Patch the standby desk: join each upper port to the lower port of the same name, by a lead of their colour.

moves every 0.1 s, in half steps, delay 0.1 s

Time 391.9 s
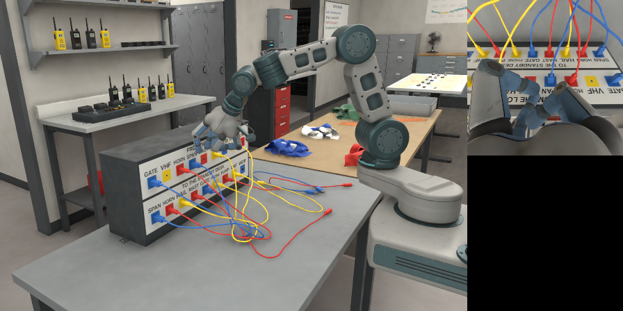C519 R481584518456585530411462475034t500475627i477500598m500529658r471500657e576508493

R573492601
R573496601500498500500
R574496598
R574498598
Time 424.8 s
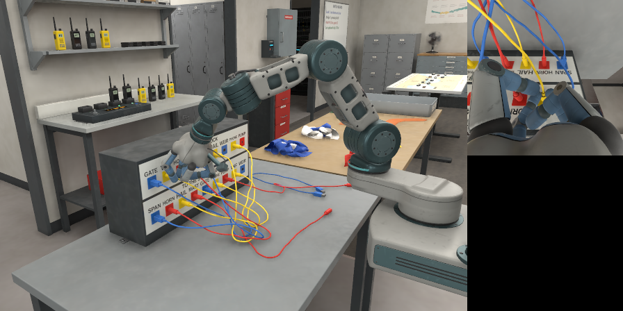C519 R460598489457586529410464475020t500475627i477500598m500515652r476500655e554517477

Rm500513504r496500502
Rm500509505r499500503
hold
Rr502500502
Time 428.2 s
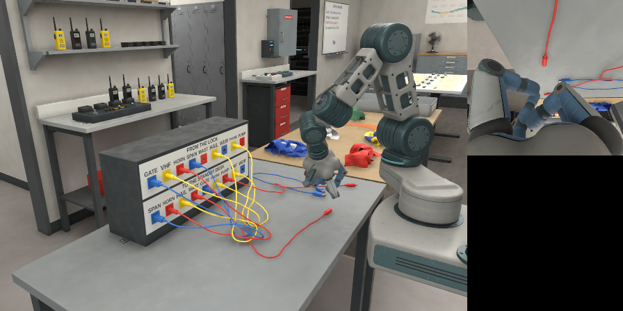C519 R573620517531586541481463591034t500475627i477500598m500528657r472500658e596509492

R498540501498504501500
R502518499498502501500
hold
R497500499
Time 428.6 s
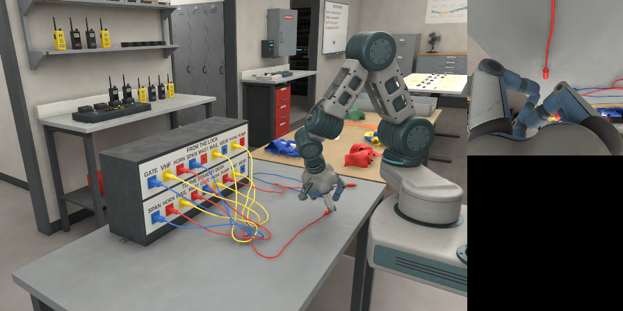C519 R573629517534586539487463592034t500475627i477500598m500528657r472500658e587513491

hold
hold
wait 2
R500508500
R500518500
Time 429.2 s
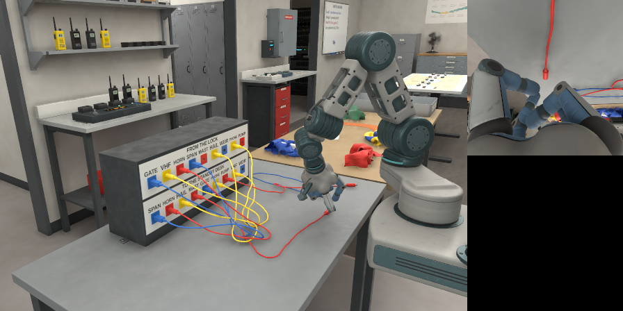C519 R572629517534586539487463592034t500475627i477500598m500528657r472500658e587513491

R499530498
R500538500500502500500
R498538501
R500532500
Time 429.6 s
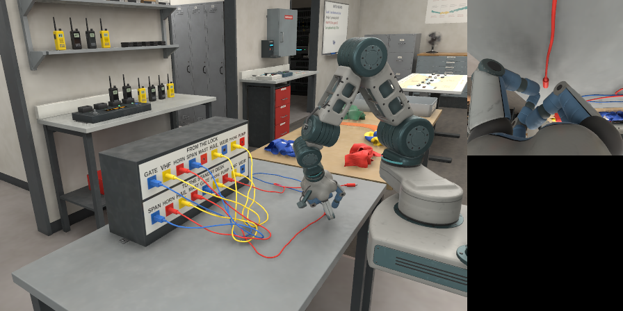C519 R572636517534586539488463592034t500475627i477500598m500528657r472500658e582516490

R499524498
R499516498
R500510500
R501506502
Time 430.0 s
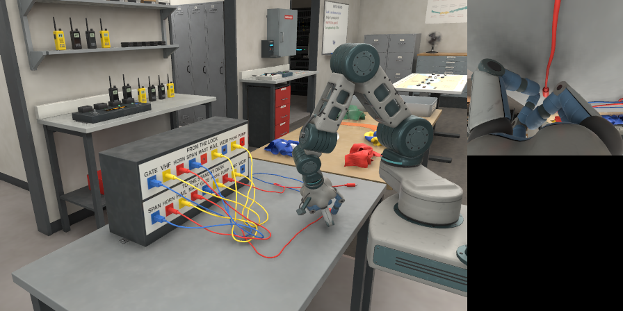C519 R572641516534586539488463592034t500475627i477500598m500528657r472500658e577520490

hold
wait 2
Rm500490501r510500501
Rm500483496r518500494
Rm500483494r519500493
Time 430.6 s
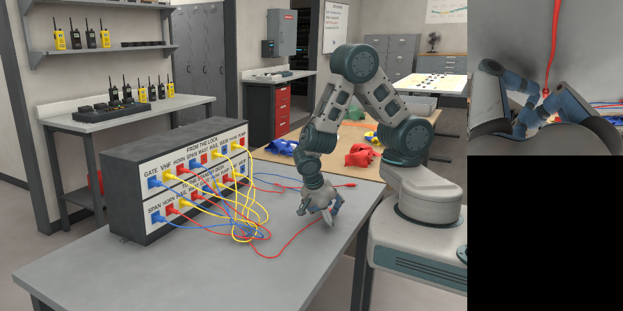C519 R572642517534586538488464592033t500475627i477500598m500527657r473500658e577520490

R497502499m500480491r522500489
Rm500479488r521500488
Rm500479488r521500488
hold
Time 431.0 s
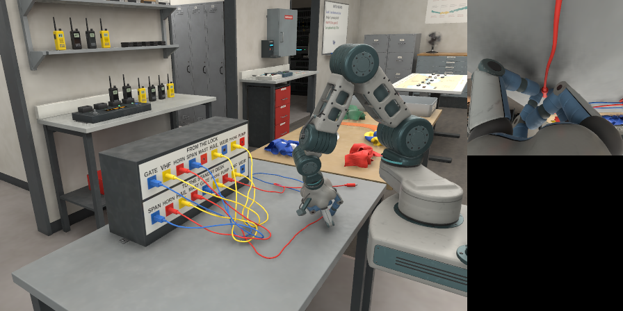C519 R572641517534586539488463592023t500475627i477500598m500517656r481500656e577520490

hold
hold
R497486499500498500500
R490468499500494500500
R473446498500484500500
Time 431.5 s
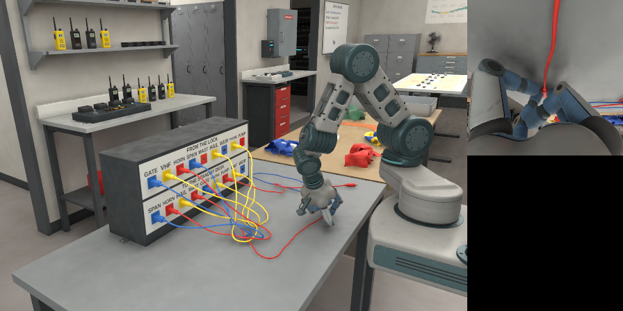C519 R572640517534586539487463592022t500475627i477500598m500517655r482500656e578519490

R457430498499472498500
R445428498500464500500
R441434499500460500500
R440440497502460499500
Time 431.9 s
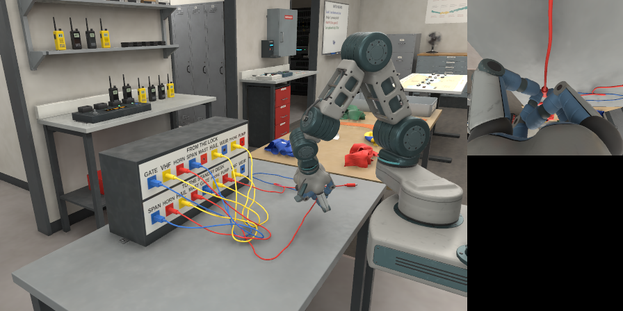C519 R563627516526586544471464589022t500475627i477500598m500517655r482500656e585512489

R438444498502458499500
R436446499500458500500
R436448499500458500500
R436450502503458501500
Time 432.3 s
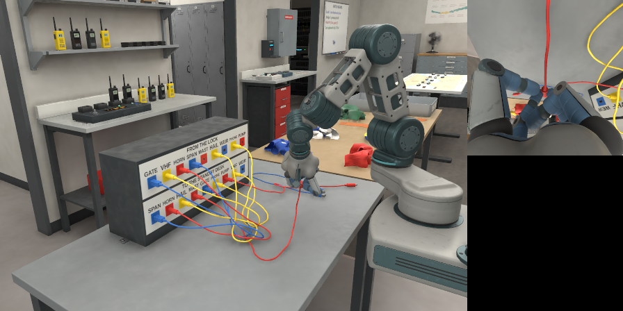C519 R550615516512586549445464576022t500475627i477500598m500517655r482500656e590508489

R434452500503456501500
R436454502500456500500
R437454504500458500500
R435454505501458502500
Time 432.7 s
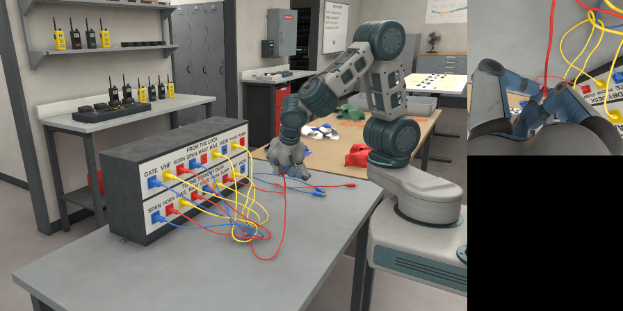C519 R535604516496586550424464554022t500475627i477500598m500517655r482500656e592506490

R434456503501456502500
R435456505501456502500
R433456506501458502500
R431456507500458500500
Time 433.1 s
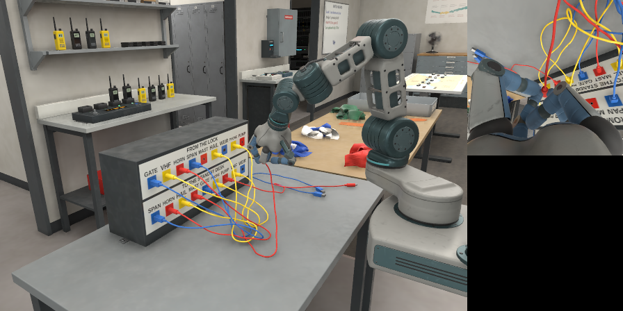C519 R521594517479586547411464527022t500475627i477500598m500517655r482500656e594505492

R431456510500456500500
R430458512501458502500
R430460512501460502500
R433466513501464502500
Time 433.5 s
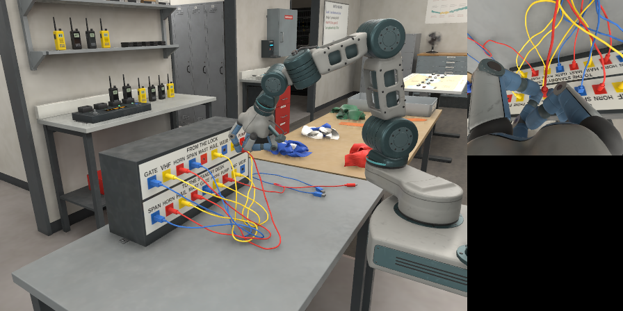C519 R505585519466586538407464498022t500475627i477500598m500517655r482500656e593505494

R439474516501470502500
R456484515498480501500
R471494511498488501500
R485500507
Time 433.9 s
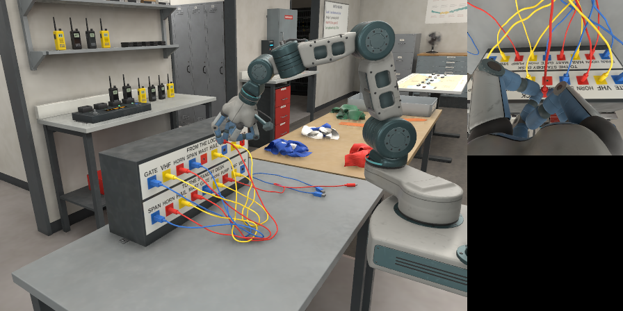C519 R492579522459586530409464478022t500475627i477500598m500517655r482500656e588507496

hold
hold
hold
hold
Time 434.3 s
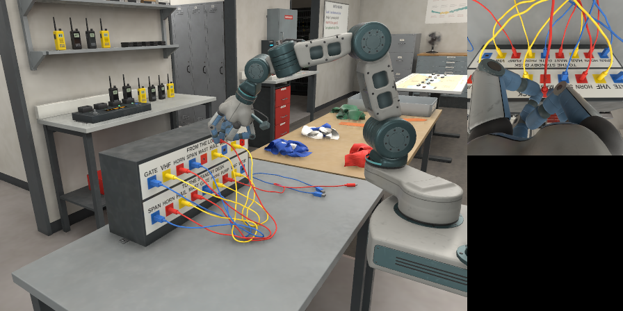C519 R490579523458586528410464476022t500475627i477500598m500517655r482500656e587507496

hold
hold
R500510500
R497524499
R494546501499502498500
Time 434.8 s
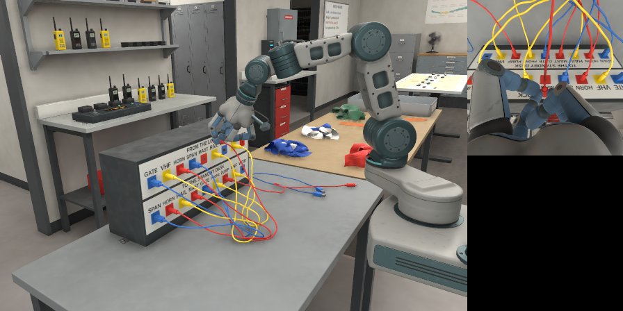C519 R490581523457586528410463476022t500475627i477500598m500517655r482500656e587507496

R490562504
R489562505500502500500
R490552506500502500500e475518506
R487534510
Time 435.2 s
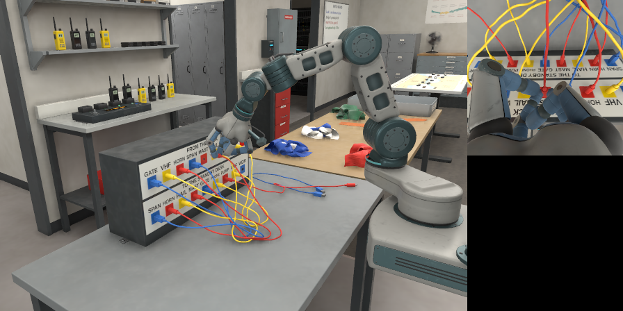C519 R488593523459586529409464478022t500475627i477500598m500517655r482500656e582509497

R482516513
R480506513500500500500
R480502510
R486500511
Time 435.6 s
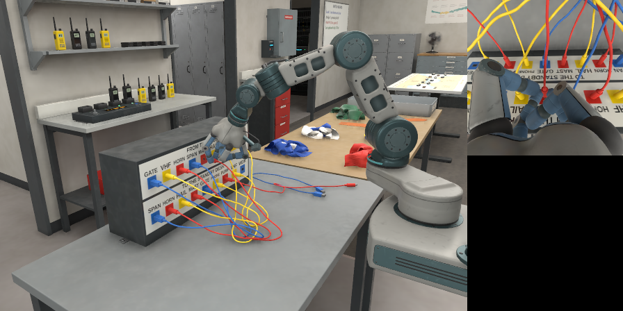C519 R484597526459587529409464478022t500475627i477500598m500517655r482500656e577512498

R489498509
R493500504
hold
hold
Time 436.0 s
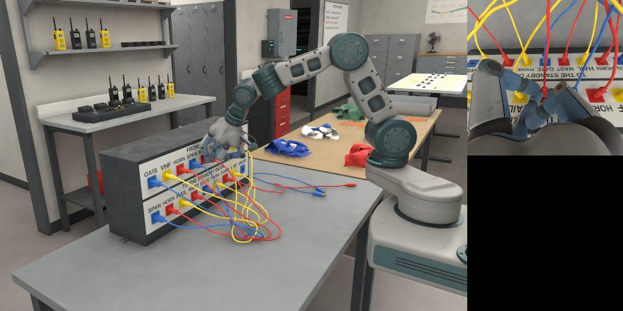C519 R483597527459587529409465478022t500475627i477500598m500516655r482500656e575513499

hold
R497498502
R495498503
R491500505
R491500508
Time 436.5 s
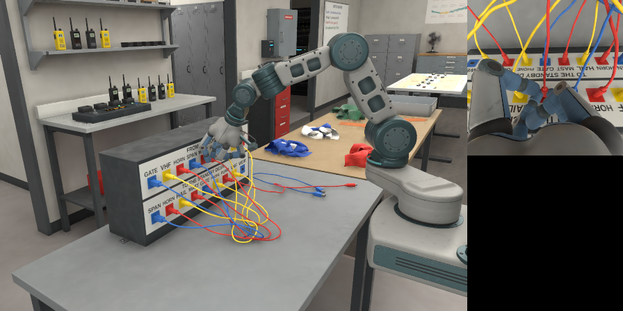C519 R482596527459587529409465478022t500475627i477500598m500516655r482500656e574513499

hold
hold
R493500504
hold
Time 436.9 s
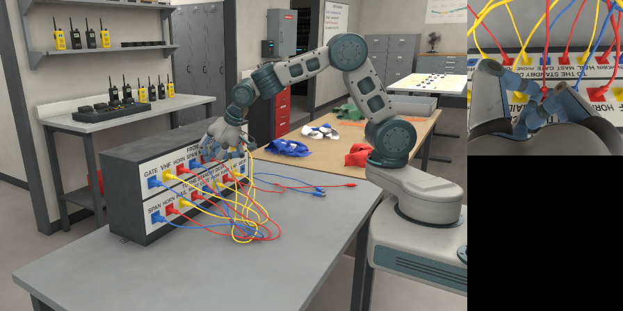C519 R482596528459587529409465478021t500475627i477500598m500516655r482500656e574513499

hold
hold
R494502506
hold
hold
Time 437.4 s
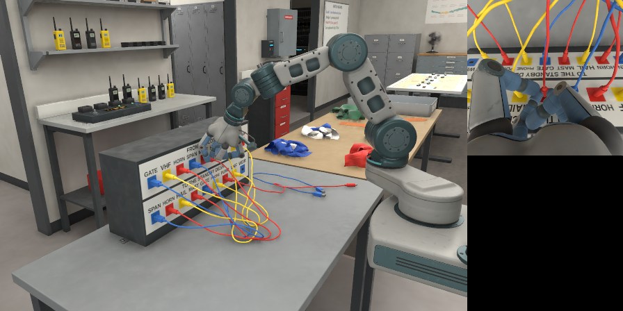C519 R482596528459587529409465478021t500475627i477500598m500516655r482500656e574513499

R493502504
hold
hold
hold
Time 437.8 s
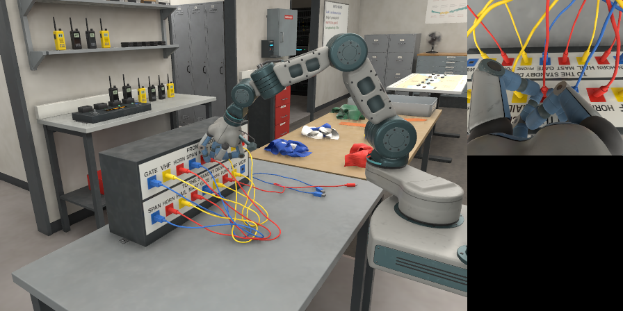C519 R482597528459587529409465478021t500475627i477500598m500516655r482500656e574513499

R494498506
R494496506
hold
hold
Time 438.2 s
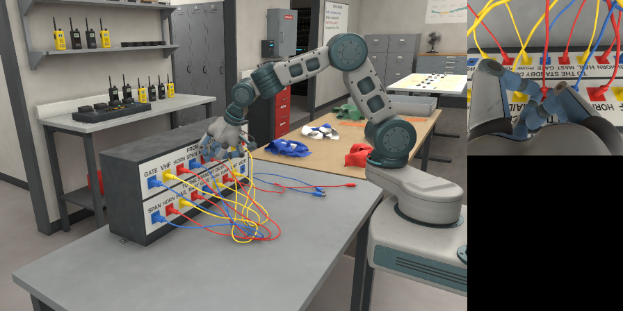C519 R482596528459587529409465478021t500475627i477500598m500516655r482500656e574513499

hold
R490500506
R487500510
hold
hold
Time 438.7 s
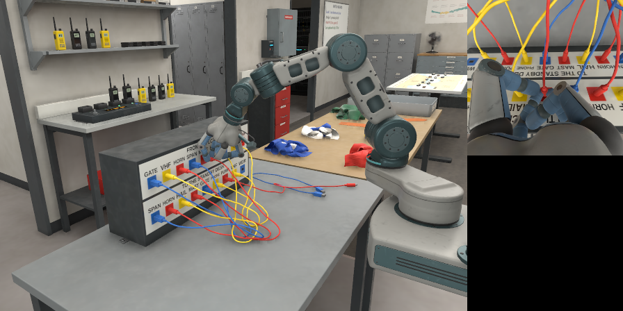C519 R482596528460587529409465478021t500475627i477500598m500516655r482500656e573514499

hold
R493502504
R497502502
R500502500
R502502499
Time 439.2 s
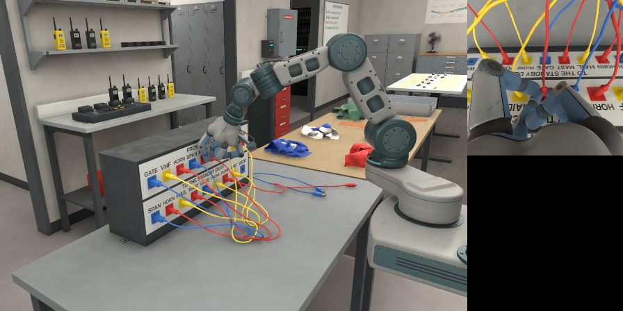C519 R482596528459587529409465478021t500475627i477500598m500516655r482500656e574513499

hold
hold
hold
Rm500510499r490500499
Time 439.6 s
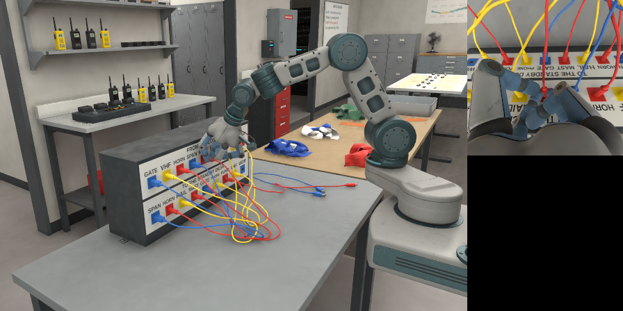C519 R482596528459586529409464478021t500475627i477500598m500516655r481500656e574513499

hold
Rr490500498
Rm500512500r489500500
Rm500507502r496500502
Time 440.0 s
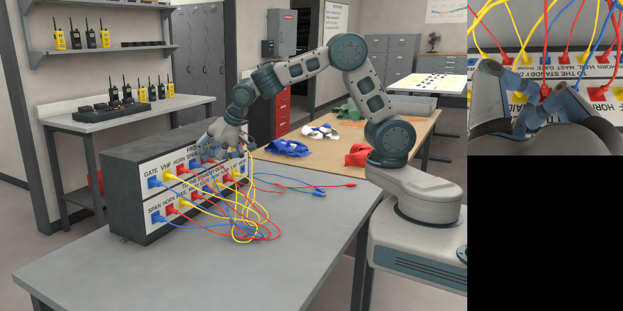C519 R482596528459586529409464478030t500475627i477500598m500525654r472500655e574513499

Rm500503503r500500503
hold
Rm500498502
hold
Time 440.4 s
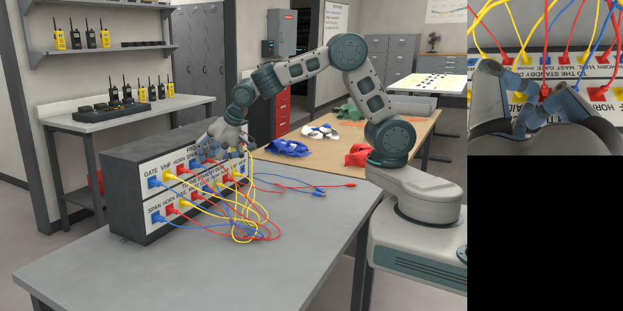C519 R482596528459586529409464478035t500475627i477500598m500529657r471500657e574513499

Rr501500500
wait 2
R505502497
R507506493
R513508490500498500500
R517510490
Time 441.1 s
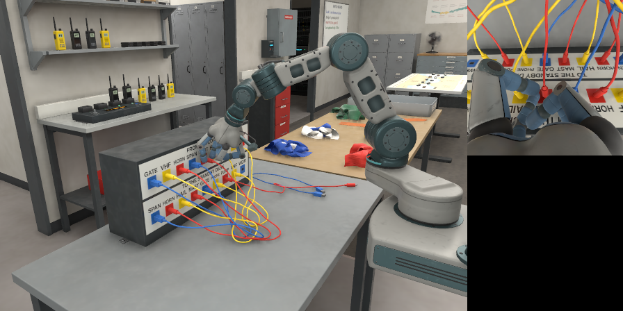C519 R483597527459586529409464478034t500475627i477500598m500528657r471500657e575513499

R516508492500498500500
R510506494
hold
hold
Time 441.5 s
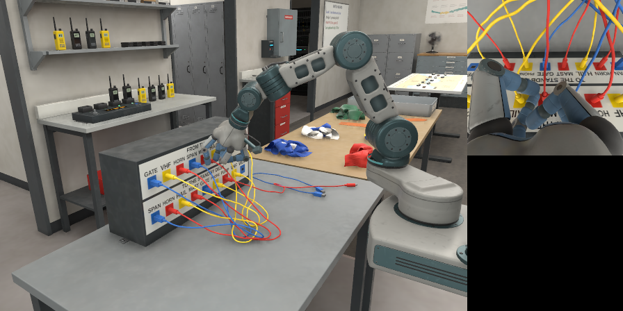C519 R486599525458586528410464477034t500475627i477500598m500528657r471500657e577512498

hold
Rm500490501r510500501
Rm500483496r517500495
Rm500483494r518500494
Rm500481491r519500492
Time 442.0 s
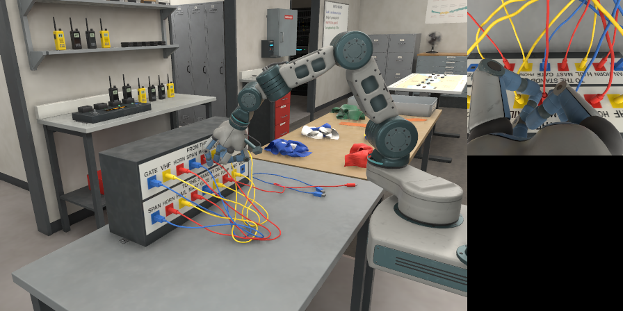C519 R486599525459586528410464477024t500475627i477500598m500518656r482500656e577512498

Rm500482491r518500492
R502500499m500481490r518500490
Rm500481489r518500490
hold
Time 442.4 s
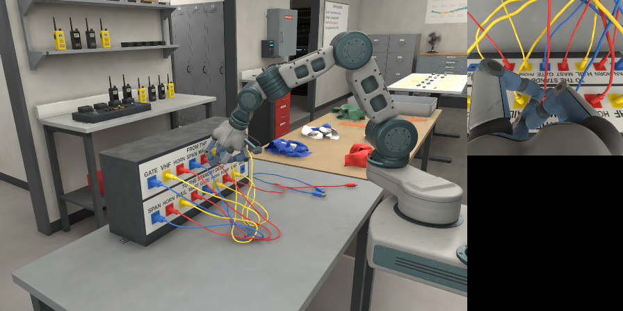C519 R485599525458586528410464477019t500475627i477500598m500514655r486500655e577512498

Rm500482489
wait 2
R500496500
R500492500
R499490503
R498490504
R493494504
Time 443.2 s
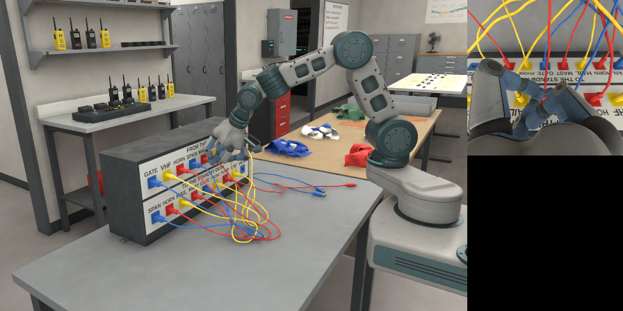C519 R486598526459587528409464477019t500475627i477500598m500513655r487500655e577512498

R490496506
R489498509
R487500513
R485500514
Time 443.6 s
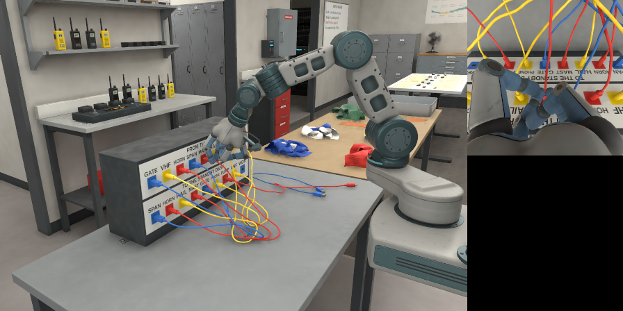C519 R485597526459587528409465477019t500475627i477500598m500513654r487500655e576512498

R482500513
R484500512500500500500
R483498515
hold
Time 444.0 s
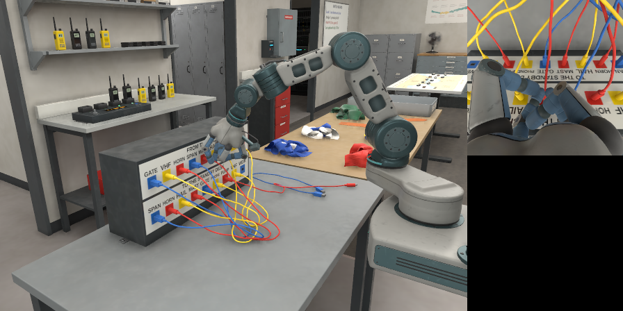C519 R484597527460587528409466476018t500475627i477500598m500513654r487500654e575513499

hold
R487498510
R491498508
R496498505
R499498503
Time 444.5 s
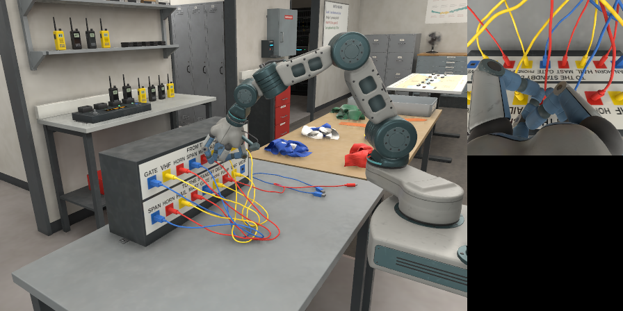C519 R484597527460587528409466476018t500475627i477500598m500513654r487500654e575513499

R502500499
R505500497
hold
hold
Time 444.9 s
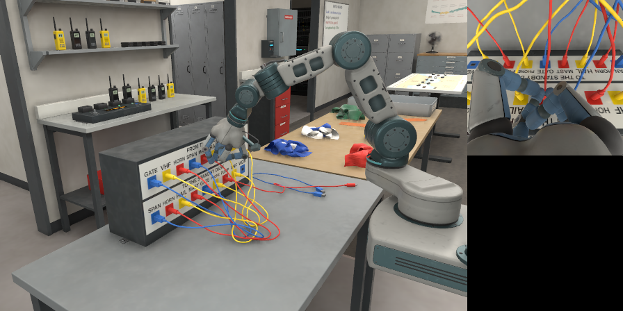C519 R484597526459587528409465477019t500475627i477500598m500513654r487500655e576512498

Rm500501497r498500498
Rm500510499r490500499
Rm500510499
R502498499m500510499r490500499
Rm500513501r487500501
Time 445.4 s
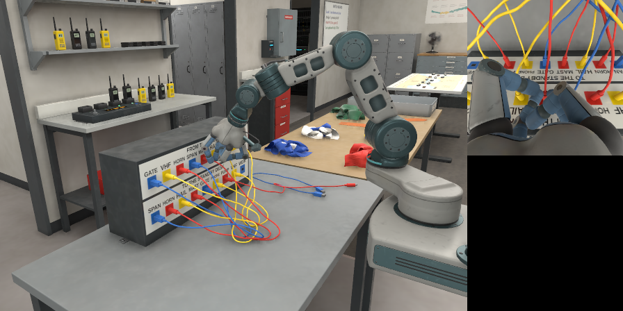C519 R485597526459587528409465477025t500475627i477500598m500520653r480500654e577512498

Rm500507503r492500502
Rm500504504r496500503
Rm500500503r500500503
Rm500499502
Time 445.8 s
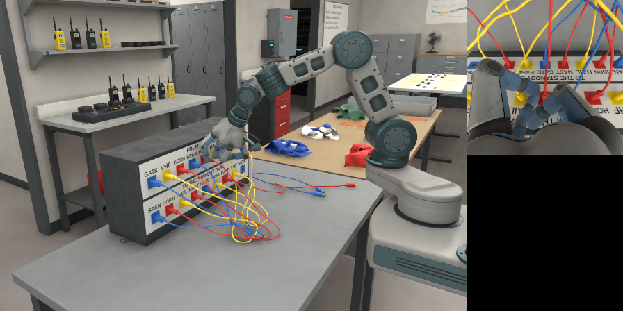C519 R485597526459587528409465477035t500475627i477500598m500530656r470500655e577512498

Rr501500501
hold
hold
R511490498500494500500
R523482500500488500500
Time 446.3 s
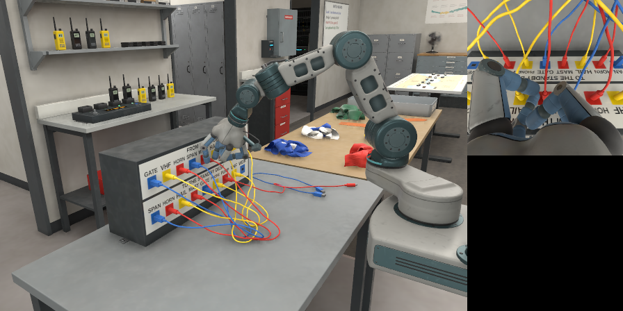C519 R485597526459587528409465476035t500475627i477500598m500529658r471500657e577512498

R545478505500472500500
R559482513500456500500
R566486520499448498500
R564494524499446498500
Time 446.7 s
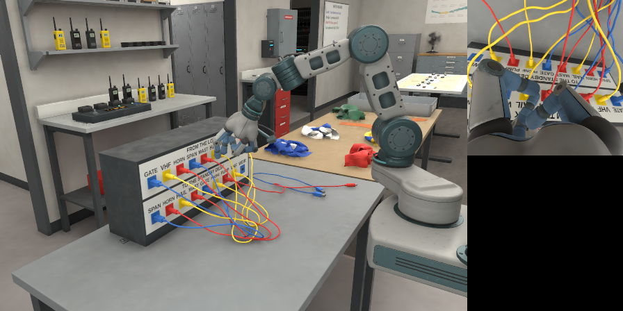C519 R495593527453587518418465455034t500475627i477500598m500529658r471500657e588509501

R560500525499446498500
R559500527499444498500
R557502528498444497500
R555504529498444497500
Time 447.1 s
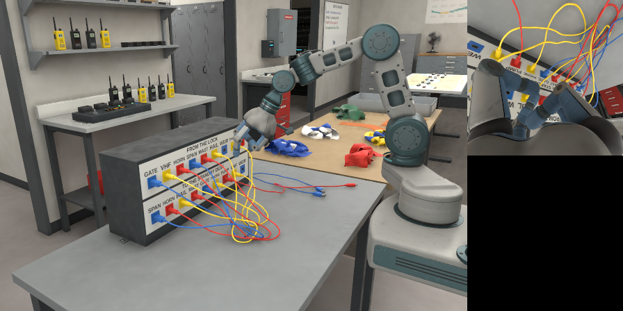C519 R508592532451587499442466426034t500475627i477500598m500529658r471500657e600508508

R553508529499444498500
R552508531499444498500
R549508531499446498500
R548508529499446498500
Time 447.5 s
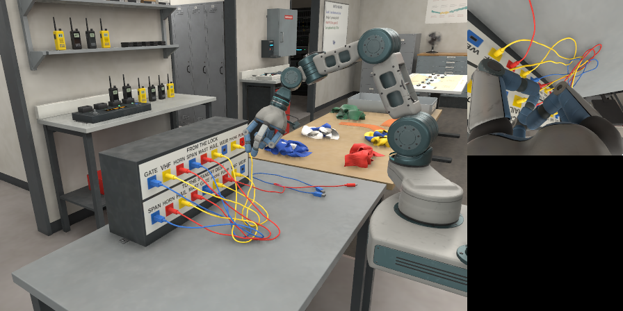C519 R519594538457588479476467409034t500475627i477500598m500529658r471500657e603511517

R547510527499444498500
R547510527502444499500e488536557
R544512527502446499500
R545512524501446497500
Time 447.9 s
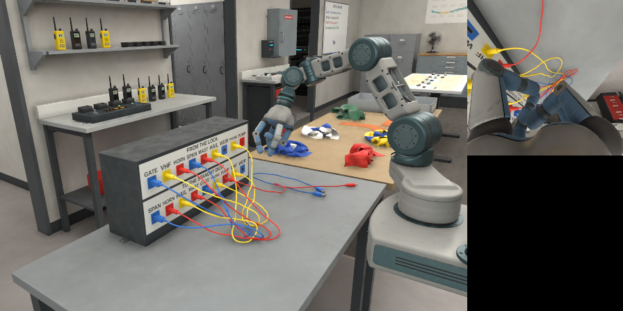C519 R530596543470589465515468406034t500475627i477500598m500529658r471500657e601517528

R542514523501446497500
R542514523502444499500
R544514522500444500500e462522533
R543516521501446497500e458514523
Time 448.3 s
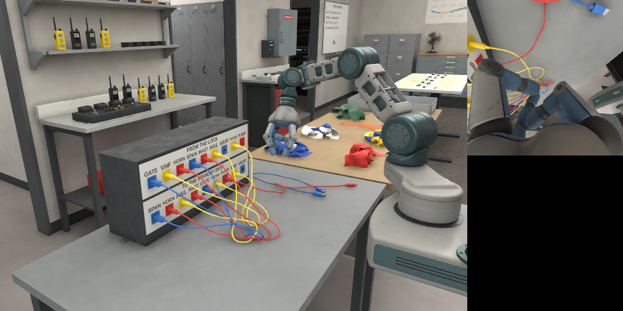C519 R541598548487589457551469420034t500475627i477500598m500529658r471500657e596524538

R538518516501446497500e460512515
R540518515502446499500e467512511
R540520515502446499500e481512507
R540522515502446499500e495514508
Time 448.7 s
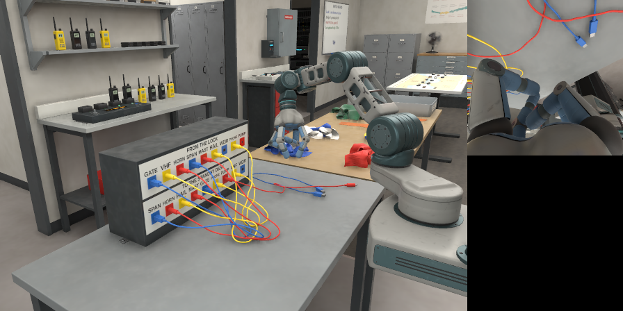C519 R550602553505590456578469446034t500475627i477500598m500529658r471500657e589527542

R540524515502446499500e506520510
R540528515502446499500e515532509
R538536512502446499500e519542507
R537544510503448501500e522554505
